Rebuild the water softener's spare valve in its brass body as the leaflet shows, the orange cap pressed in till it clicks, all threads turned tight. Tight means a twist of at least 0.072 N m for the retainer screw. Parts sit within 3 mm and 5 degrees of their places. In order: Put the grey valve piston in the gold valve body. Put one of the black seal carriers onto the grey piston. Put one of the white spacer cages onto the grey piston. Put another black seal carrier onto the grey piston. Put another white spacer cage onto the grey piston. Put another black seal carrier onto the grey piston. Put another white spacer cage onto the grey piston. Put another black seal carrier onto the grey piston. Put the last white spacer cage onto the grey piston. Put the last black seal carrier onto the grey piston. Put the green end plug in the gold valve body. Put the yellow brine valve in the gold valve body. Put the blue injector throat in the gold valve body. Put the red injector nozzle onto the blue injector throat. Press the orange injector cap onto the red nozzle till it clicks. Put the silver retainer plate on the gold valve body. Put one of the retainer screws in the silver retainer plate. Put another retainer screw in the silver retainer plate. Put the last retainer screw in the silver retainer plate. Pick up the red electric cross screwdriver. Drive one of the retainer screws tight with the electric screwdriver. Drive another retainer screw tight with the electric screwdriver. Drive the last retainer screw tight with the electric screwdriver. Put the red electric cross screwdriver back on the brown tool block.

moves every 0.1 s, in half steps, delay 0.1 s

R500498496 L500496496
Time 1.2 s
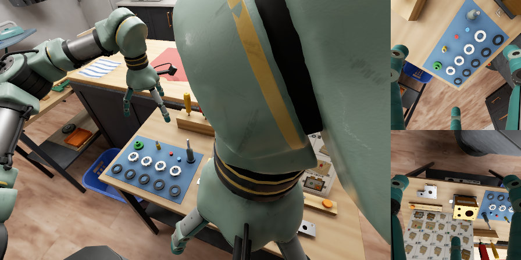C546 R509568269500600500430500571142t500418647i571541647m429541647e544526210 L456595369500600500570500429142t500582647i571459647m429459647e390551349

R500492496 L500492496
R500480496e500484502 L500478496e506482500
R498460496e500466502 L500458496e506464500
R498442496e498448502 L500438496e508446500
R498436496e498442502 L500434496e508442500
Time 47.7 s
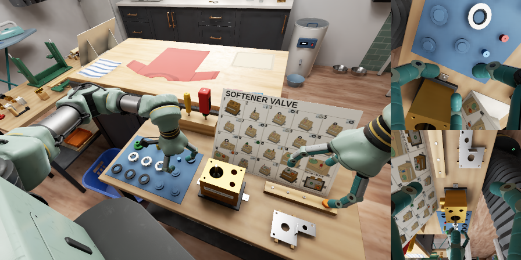C546 R564602306474596511422486439110t500437647i555531647m445531647e584547229 L471638345500600500444500583052t500534635i530483635m470483635e404583366

L406568539
L424554530500504500500
L445540523
L469520512
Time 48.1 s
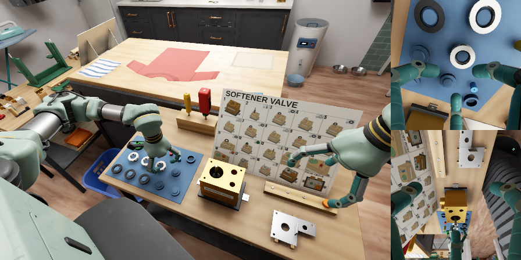C546 R564602306474596511422486439110t500437647i555531647m445531647e584547229 L455650351500600500446500584052t500534635i530483635m470483635e386586362

L486508505
hold
hold
hold
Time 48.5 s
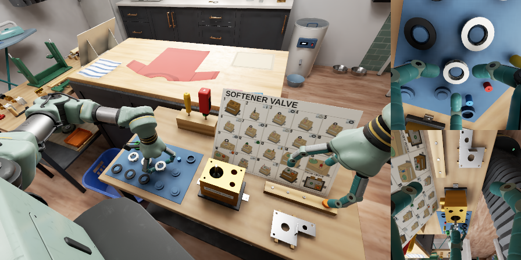C546 R564602306474596511422486439110t500437647i555531647m445531647e584547229 L451653353500600500446500584052t500534635i530483635m470483635e382586360

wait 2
L502496496
hold
L502496496
hold
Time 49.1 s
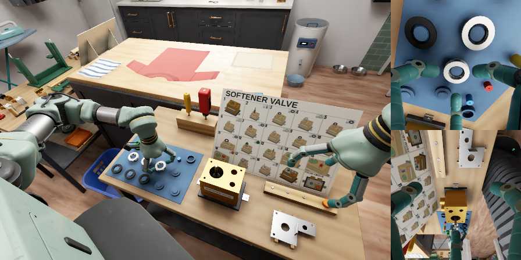C546 R564602306474596511422486439110t500437647i555531647m445531647e584547229 L451653353500600500446500584052t500534635i530483635m470483635e382586360

hold
L500510498
L500524498
L500534498
L500534498
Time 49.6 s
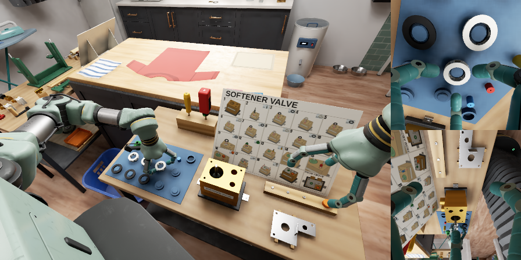C546 R564602306474596511422486439110t500437647i555531647m445531647e584547229 L452656353500600500446500584052t500534635i530483635m470483635e382587360

L500522498
hold
hold
hold
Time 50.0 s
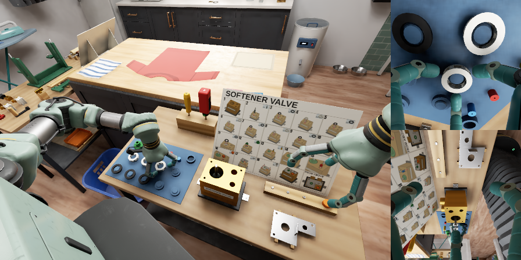C546 R564602306474596511422486439110t500437647i555531647m445531647e584547229 L452660353500600500446500584052t500534635i530483635m470483635e383589360

Lt500499499i496502498m504502498
L498498498t500489498i489506498m510505498
Lm510505498
Lt500491499i494503499m506503499
Lt500506501i498501498m503502498
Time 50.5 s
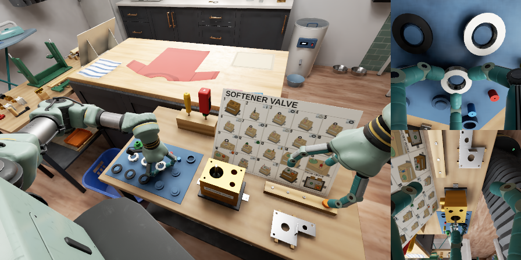C546 R564602306474596511422486439110t500437647i555531647m445531647e584547229 L452660353500600500446500584037t500527634i523487634m477486634e383589360

Lt500504499i495503496m506504496
Lt500500498i492504495m508505495
Li492504495m508504495
L500494498i493503497m507503496
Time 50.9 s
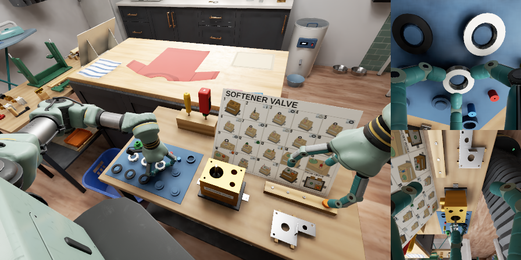C546 R564602306474596511422486439110t500437647i555531647m445531647e584547229 L452660353500600500446500584037t500531634i522489632m478488632e383589360

L502480496
L508460494i494502498
L525438485
L547426477502498500500e553476525
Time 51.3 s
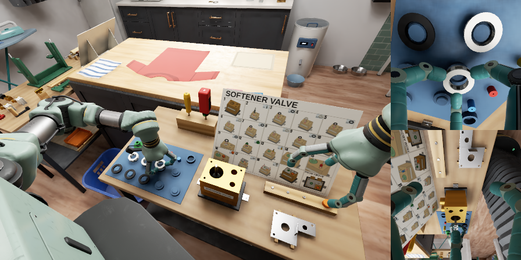C546 R564602306474596511422486439110t500437647i555531647m445531647e584547229 L452656353500600500446500584037t500531634i522489632m478488632e383588360

L572420466
L590422459500496500500
L599422456500496500500
L603424452500494500500
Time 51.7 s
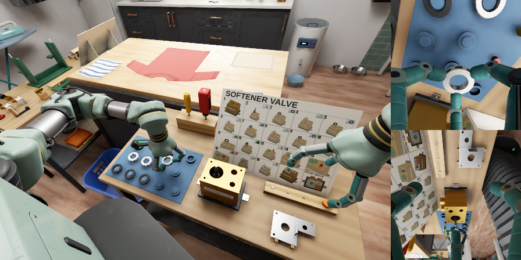C546 R564602306474596511422486439110t500437647i555531647m445531647e584547229 L464644348500600500445500584037t500531634i522489632m478488632e394585364

L601424452500494500500m506504497
L601424452
L601426452500496500500
L603428452500496500500
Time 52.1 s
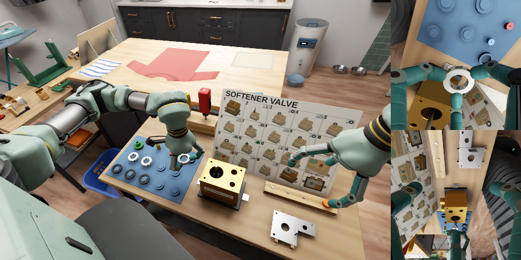C546 R564602306474596511422486439110t500437647i555531647m445531647e584547229 L482631340500600500443500582037t500531634i522489632m478489632e415581367

L599436454500496500500
L591446457500496500500
L572462466500496498500
L554476475
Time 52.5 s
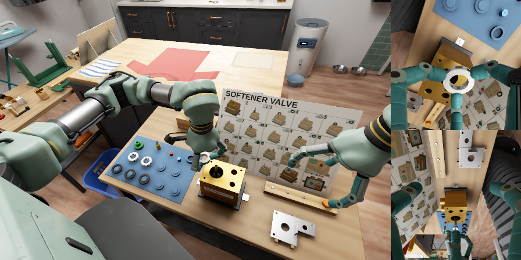C546 R564602306474596511422486439110t500437647i555531647m445531647e584547229 L499621333499600500441499581037t500531634i522489632m478489632e436575365

L537492482
L529508486500498500500
L519530489
L510546493
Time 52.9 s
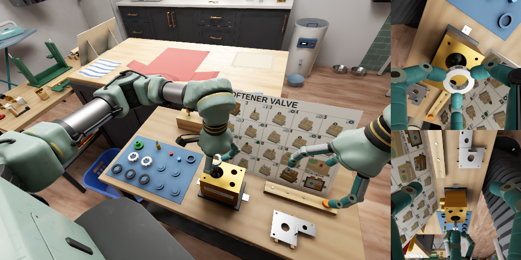C546 R564602306474596511422486439110t500437647i555531647m445531647e584547229 L506620329500600500440500580037t500531634i522489632m478489632e445573363

L502556498
L498558500
L496554500
L496546500
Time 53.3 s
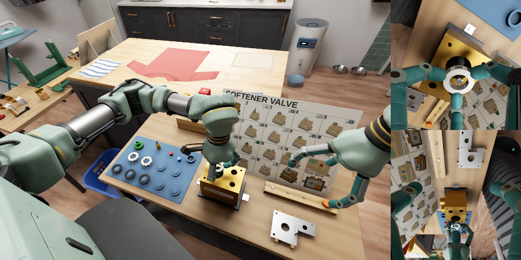C546 R564602306474596511422486439110t500437647i555531647m445531647e584547229 L507630329499600500439499580037t500531634i522489632m478489632e446579361

L496530500t500496498m505504498
hold
hold
L498498498
